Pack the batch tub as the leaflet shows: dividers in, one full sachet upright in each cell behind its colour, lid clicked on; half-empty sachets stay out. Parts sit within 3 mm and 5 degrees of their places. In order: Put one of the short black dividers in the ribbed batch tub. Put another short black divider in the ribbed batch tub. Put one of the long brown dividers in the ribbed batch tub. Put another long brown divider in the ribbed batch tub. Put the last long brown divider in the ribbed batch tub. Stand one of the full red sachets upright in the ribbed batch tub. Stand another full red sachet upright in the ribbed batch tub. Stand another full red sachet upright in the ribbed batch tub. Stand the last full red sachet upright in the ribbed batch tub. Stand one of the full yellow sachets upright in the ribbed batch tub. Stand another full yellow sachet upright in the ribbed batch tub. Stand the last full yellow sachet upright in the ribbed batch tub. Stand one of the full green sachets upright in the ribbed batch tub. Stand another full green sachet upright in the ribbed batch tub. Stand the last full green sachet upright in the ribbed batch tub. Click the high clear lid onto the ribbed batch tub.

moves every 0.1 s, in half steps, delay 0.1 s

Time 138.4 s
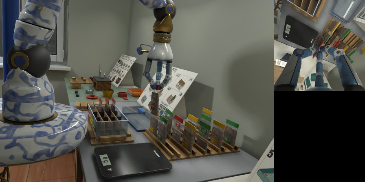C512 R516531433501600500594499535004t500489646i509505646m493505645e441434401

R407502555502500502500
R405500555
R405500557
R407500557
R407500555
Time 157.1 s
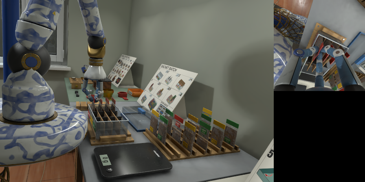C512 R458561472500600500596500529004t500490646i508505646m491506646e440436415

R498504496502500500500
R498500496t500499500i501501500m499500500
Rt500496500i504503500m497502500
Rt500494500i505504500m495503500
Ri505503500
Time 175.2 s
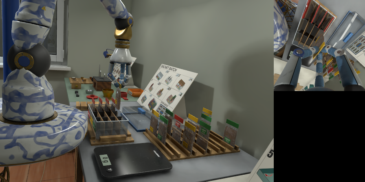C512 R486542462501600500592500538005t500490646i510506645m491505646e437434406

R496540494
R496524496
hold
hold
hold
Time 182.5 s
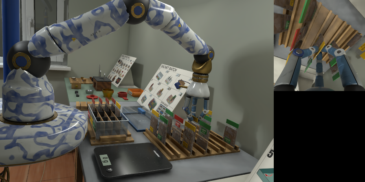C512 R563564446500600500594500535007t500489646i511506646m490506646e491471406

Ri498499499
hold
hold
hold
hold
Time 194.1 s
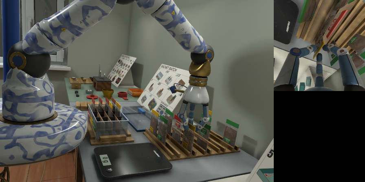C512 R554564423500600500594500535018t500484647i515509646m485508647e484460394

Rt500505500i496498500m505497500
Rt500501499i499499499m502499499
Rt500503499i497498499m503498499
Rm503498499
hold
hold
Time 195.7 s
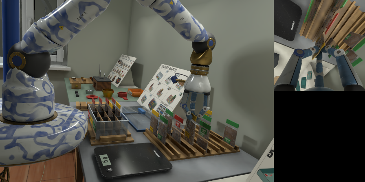C512 R554550423501600500594499535004t500490646i509505645m491505646e478454393

R484422502
R474438506
R464454510
R450472515
R436488521
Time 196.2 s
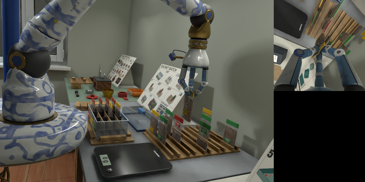C512 R547532426501600500594499534005t500490646i509505645m491505646e468446395

R422496527500498502500
R412498531
R404500535
R400500537
R398500537
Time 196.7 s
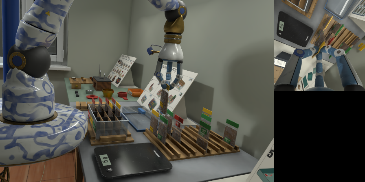C512 R525531435501600500594499535005t500490646i509505645m491505646e450437399

R396500537
R394500537
R396500537
R398500535
R404498533
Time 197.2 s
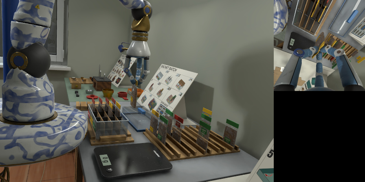C512 R497531447501600500594499535005t500490646i509505645m490505646e428432402

R412498529500498504500
R420500525
R434500519
R448498513
R464498508
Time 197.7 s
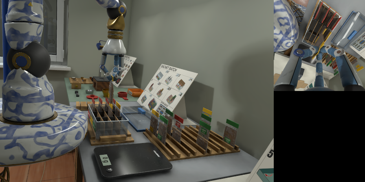C512 R476531455501600500593500536005t500490646i509505645m490505646e416432402

R476500502
R484500498
hold
hold
hold
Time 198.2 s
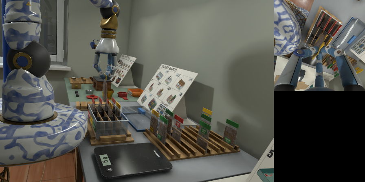C512 R472531457500600500593500536005t500490646i509505645m490505646e414432402

hold
hold
hold
hold
R496500494
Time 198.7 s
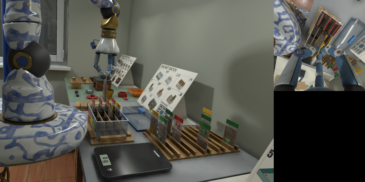C512 R472531457500600500593500536005t500490646i509505645m490505646e414432402

R494508494500496500500
R492520494500494500500
R492532494500494500500
R494538494500492500500
R494542494500492500500
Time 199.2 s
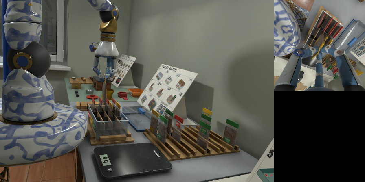C512 R471537458500600500592500539005t500490646i509505645m490505646e418432403

R494544494500494500500
R494544494
R494540494
R496522494
hold
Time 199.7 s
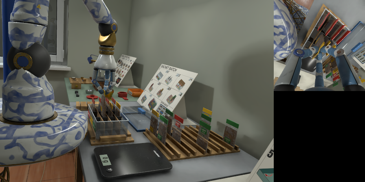C512 R470548458500600500590500543005t500490646i509505645m490505646e428433404

hold
hold
hold
hold
hold
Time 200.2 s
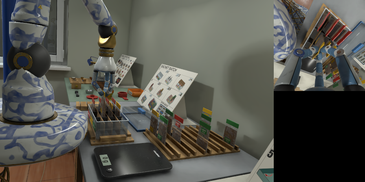C512 R471549458500600500590500543005t500490646i509505645m490505646e428432404

R498498494
hold
hold
hold
R496498494
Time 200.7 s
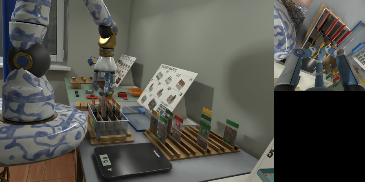C512 R471549458500600500590500543005t500490646i509505645m490505646e428433404

R496498496
R494496498
hold
R494498496
hold
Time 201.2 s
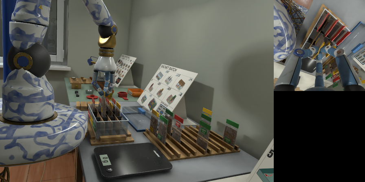C512 R470549459500600500590500543005t500490646i509505645m490505646e428433405

hold
hold
hold
hold
R496512494
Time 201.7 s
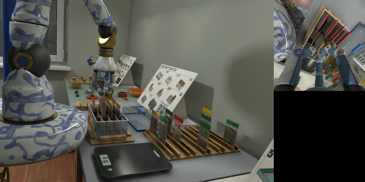C512 R470549459500600500590500543005t500490646i509505645m490505646e428433405

R498526492
R498536492
R498540494
R498536494
R498526494
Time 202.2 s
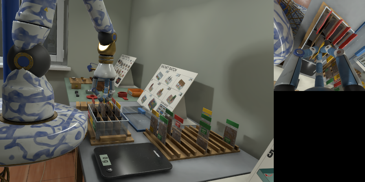C512 R470558459500600500590500543005t500490646i509505645m490505646e439434407

R496514494
R496504494
Rt500499500i501501501m501500500
R498498496t500496500i504502501m498502500
Rt500494501i505503502m496503501
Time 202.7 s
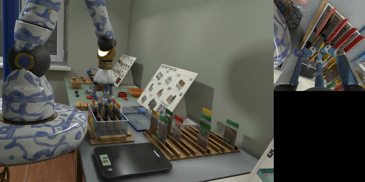C512 R470561458500600500590500543005t500490646i509505645m491505646e441435408

Rm495503501
hold
R496494494t500497500i502501500m497501500
R496482494t500497500i503502500m497502500
R498468494500502500500t500497500m498501500
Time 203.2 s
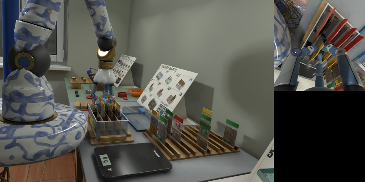C512 R470560458500600500590500543017t500483647i514508647m485508647e439435407

R502462490502508500500i502501500
R506466488502514502500
R502480490
hold
R496498494500500500500
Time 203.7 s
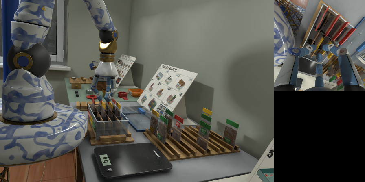C512 R472553457500600500593500536021t500481647i516509647m484509647e433433405

hold
hold
R508480492
R524464490
R554476489
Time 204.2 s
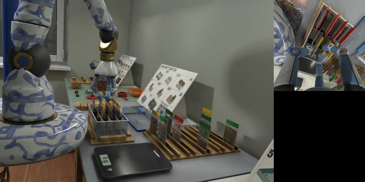C512 R473551457500600500593500536022t500481647i516509647m484509647e431433405

R584500487e612524509
R600512487e628532510
R602514485e622538510
R602514485e614544511
R602514487502502498500
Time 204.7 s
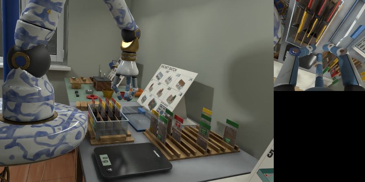C512 R498551455499600500593501536022t500481647i516509647m484509647e453438403

R602514487
R594514487
R576512489
R554508491
R526504492
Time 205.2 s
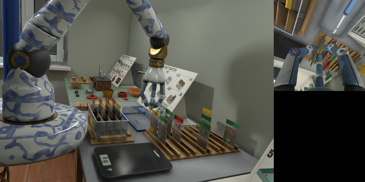C512 R523555452499600501594501535022t500481647i516509647m484509647e469447403

hold
R498500496500500498500
hold
R498504498
R498518498
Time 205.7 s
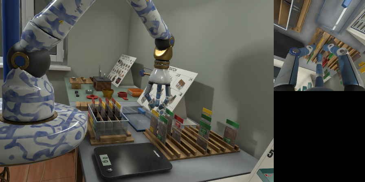C512 R525555452500600500594500535022t500481647i516509647m484509647e469447403

R498532498
R498536498500500498500
R496534498
R496520498
R498506496
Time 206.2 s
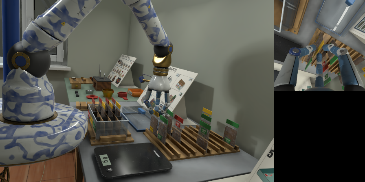C512 R525563452500600500594500535022t500481647i516509647m484509647e473450405

hold
Rt500503500i497498500m502499500
Rt500505500i495497500m504498500
Rt500505500
Rt500505500i496497500m505497500
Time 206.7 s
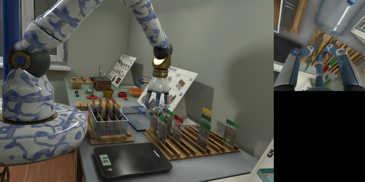C512 R525563452501600500594499535014t500485647i513507647m487508647e473450405

Rt500503499i497498499m503498499
Rt500503499i496498499m503498499
Ri498499499
Ri498499499m502499499
hold
hold
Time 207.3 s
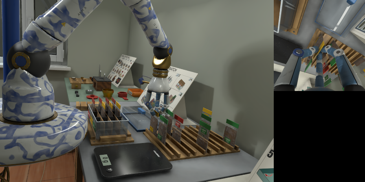C512 R525563452501600500594499535005t500489646i509505646m491505646e473450405

R498492496t500501500
R498482496
R498466496
R498448496i499499500m501499500
R496430496
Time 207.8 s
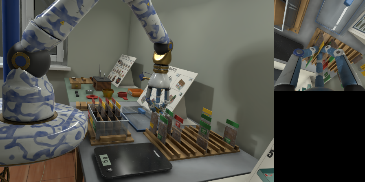C512 R525556452501600500594499535005t500489646i509505646m491505645e469447404

R494418496i498499499
R490416498t500501499
R484420496
R474436496500498502500t500501500i499500500
R460454497i499499500
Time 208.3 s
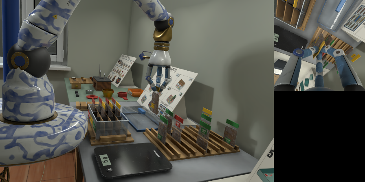C512 R522535452501600500594499535004t500489646i508505646m492505646e457440402

R444474497
R430488497
R416494497
R406498499
R398500497
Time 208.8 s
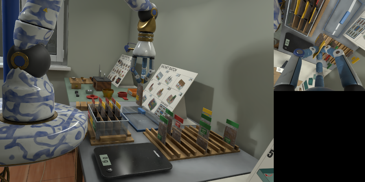C512 R502531453501600500594499535004t500489646i508505646m492505646e439434402

R394500497
R394498497
R398498497i501500500m500500501
R410500495
R424500493498498504500
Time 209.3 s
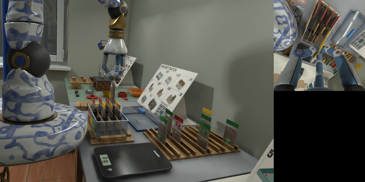C512 R476531454501600500594499535004t500490646i509505646m491505647e414432402

R440500493i499500500
R454500493
R468500494
R480500494e538496512
R488500492
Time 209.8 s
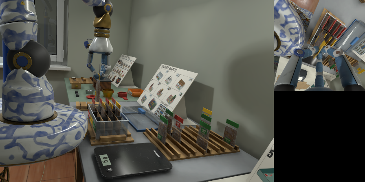C512 R465531454500600500593500536004t500490646i508505646m491505647e405434401

hold
hold
hold
hold
hold
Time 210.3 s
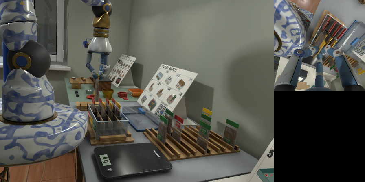C512 R465531454500600500593500536004t500490646i508505646m491505647e404434402

hold
hold
hold
hold
hold
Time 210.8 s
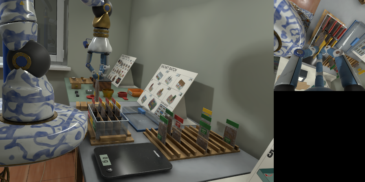C512 R465531454500600500593500536004t500490646i508505646m491505647e404434402

R496510492
R496520490500498500500
R496532490500496500500
R496540490498496500500
R498544490498496500500
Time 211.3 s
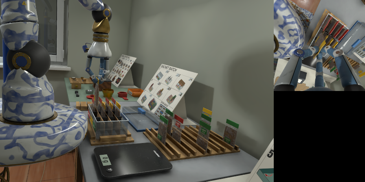C512 R465538454500600499592501538004t500490646i508505646m491505647e409433402

R498544492
R496544490500498500500
R494538492
R494522492
hold
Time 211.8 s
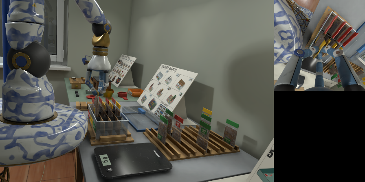C512 R465549454500600499592501539004t500490646i508505646m491505647e420432404

hold
hold
hold
R496510490
R496526490
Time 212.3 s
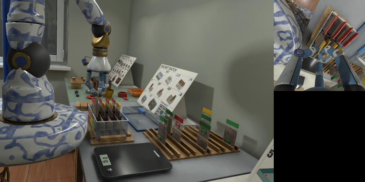C512 R465550454500600499592500539004t500490646i508505646m491505647e421432404

R498536490502498500500
R496540492
R496534494
R496526494
R496514494
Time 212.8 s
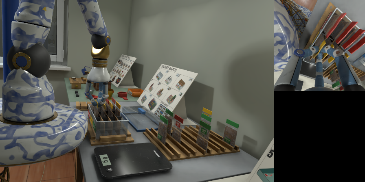C512 R465561454500600500592500540004t500490646i508505646m491505647e435434405

hold
Rt500499500i502500500m499501500
R496496494t500496500i504502500m496502500
Rt500494500i506503500m495503500
Rm495503500
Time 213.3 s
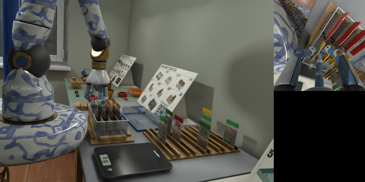C512 R465561454500600500592500540010t500486646i511506646m489506647e436434406

hold
R496492494t500498500i503501500m497502500
R496478494t500497500i503502500m497502500
R496464494m498501500
R494460494502504502500
